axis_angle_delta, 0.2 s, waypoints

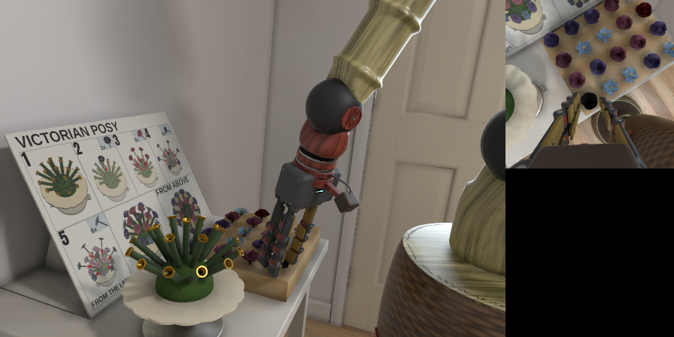R 381 -6 71, 20 -18 -96, -68 -73 0, 42. Base. Camera 368 641 390, 11 -96 -25, -99 -14 7

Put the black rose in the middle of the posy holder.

position: -0.1 0.0 -0.1; rotation: 0.47 -0.85 -0.23 0.1
base: 0.0 0.0 0.0
